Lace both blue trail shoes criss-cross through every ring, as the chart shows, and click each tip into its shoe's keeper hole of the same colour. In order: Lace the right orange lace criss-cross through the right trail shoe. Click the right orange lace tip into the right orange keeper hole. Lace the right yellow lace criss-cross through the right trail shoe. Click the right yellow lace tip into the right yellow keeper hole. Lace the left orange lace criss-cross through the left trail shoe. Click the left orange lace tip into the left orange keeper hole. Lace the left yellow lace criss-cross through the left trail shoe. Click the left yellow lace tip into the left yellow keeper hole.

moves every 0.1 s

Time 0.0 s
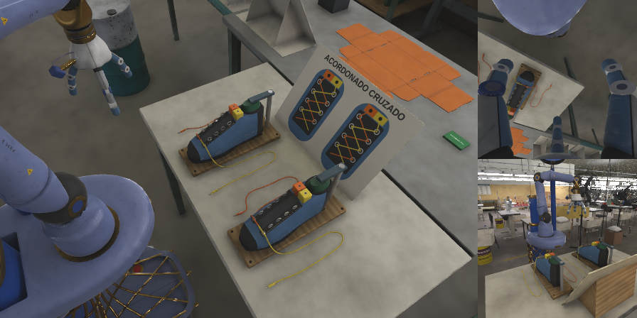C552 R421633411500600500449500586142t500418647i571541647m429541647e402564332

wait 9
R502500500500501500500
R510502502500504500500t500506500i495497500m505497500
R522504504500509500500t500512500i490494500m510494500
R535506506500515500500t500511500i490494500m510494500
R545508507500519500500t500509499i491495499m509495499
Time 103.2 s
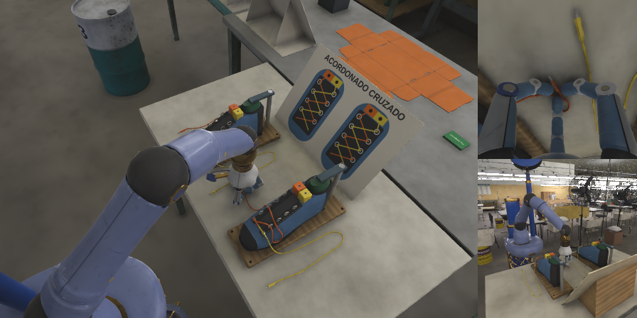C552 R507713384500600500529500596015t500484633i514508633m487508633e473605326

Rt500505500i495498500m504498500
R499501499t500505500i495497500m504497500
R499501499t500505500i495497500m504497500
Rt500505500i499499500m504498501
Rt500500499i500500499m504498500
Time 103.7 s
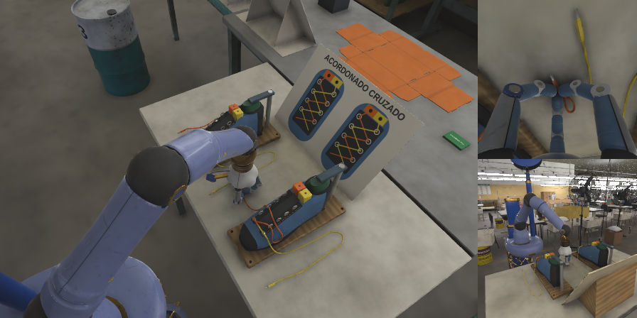C552 R507713384500600500529500596004t500490634i509505634m492505633e473605326

Rm505498500
Rt500503498i495497497m502499498
Rt500506497i493496496m503498497
R500500500t500508496i491495494m505497495
hold
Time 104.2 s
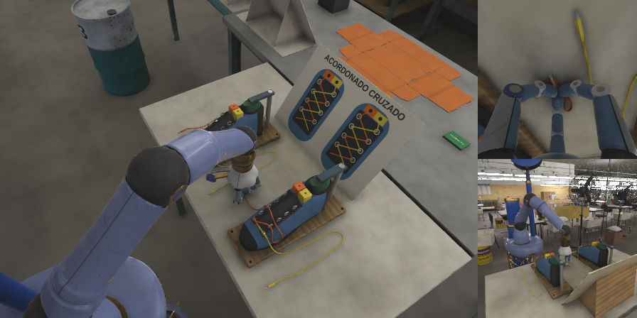C552 R507713384500600500529500596001t500492633i509505633m495503631e473605326

Rt500504498i494496496m502498498
Rt500503498i495497497m501499499
hold
hold
Rt500502498i496497497
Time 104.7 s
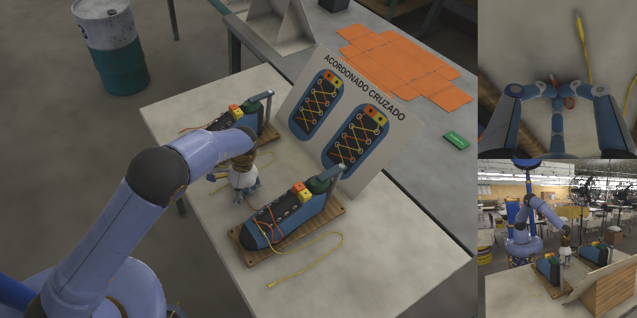C552 R507713384500600500529500596001t500492633i509505633m494503632e473605326

Rt500499499i499499498m498501500
Rt500496499i502501499m496503500
Rt500496500i503501500m495503501
Rt500496500
Rt500498500
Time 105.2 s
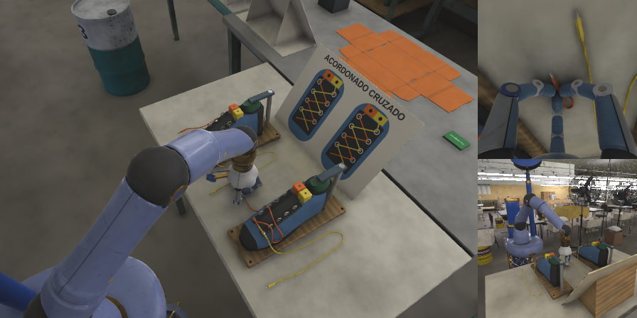C552 R507713384500600500529500596009t500487632i511506633m490506632e473605326

R501496500t500497500i503502500m497502500
R504488501
R504486501m498501500
hold
hold
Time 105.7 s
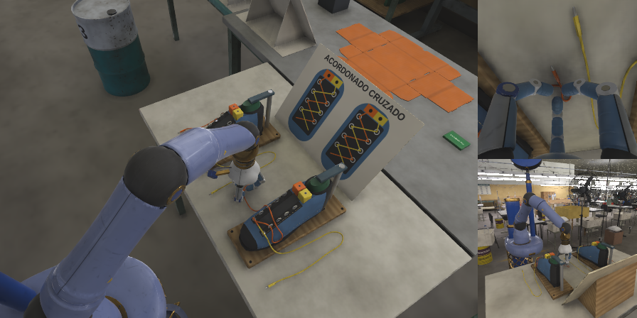C552 R508709385500600500529500596015t500485632i514508633m487508632e473604325

hold
hold
R497502499500503500500
R494504499500506500500
R494507499500505500500
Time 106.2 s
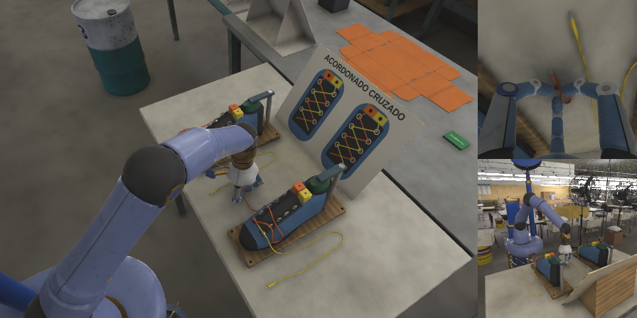C552 R507710384500600500534500594015t500484632i514508633m487508632e472604325

R495508499500503500500
R498505499
hold
R500500500
hold
hold
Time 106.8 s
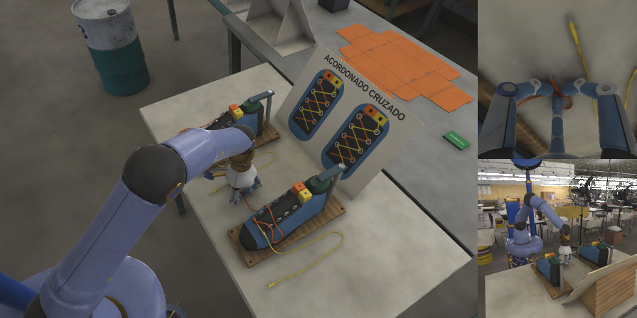C552 R506712384500600500535500594015t500484632i514508633m487508632e472604326

R500501500
R500503500
R500504500
R500503499
R500503499
